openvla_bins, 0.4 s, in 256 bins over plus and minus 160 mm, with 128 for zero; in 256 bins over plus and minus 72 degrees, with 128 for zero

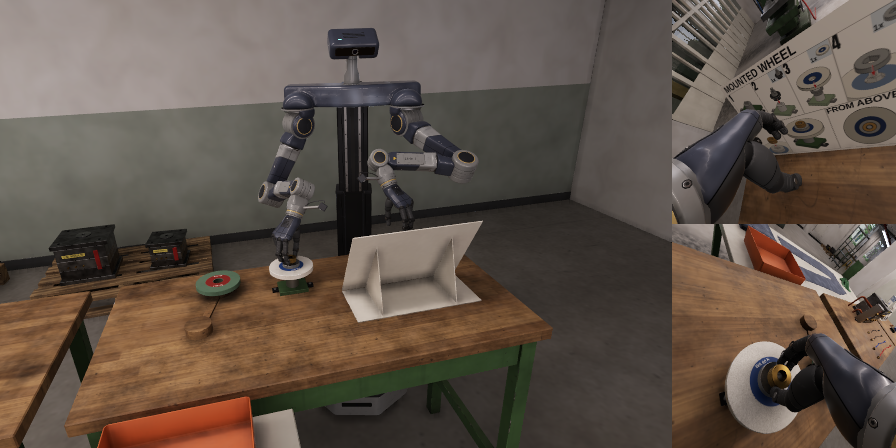R -156 113 1478, 3 93 38, -52 34 -78, 32, tips 15 22 124, 24 70 125, 5 69 125, -10 43 56, -22 42 51. L 212 5 1502, 3 92 38, -62 -28 73, 66, tips 15 -6 124, 24 -87 125, 6 -87 125, -9 -40 66, -21 -39 59. Base. Camera 782, -3 -92 -38

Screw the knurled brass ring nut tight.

129 128 127 127 92 113 105 128 123 129 128 132 128 128 132 128 128 128 128 128 128 128 128 128 128 128 128 128 175 128 128 128 128 128 128 128 128 128 128 128 128 128 128 128 128 128 128
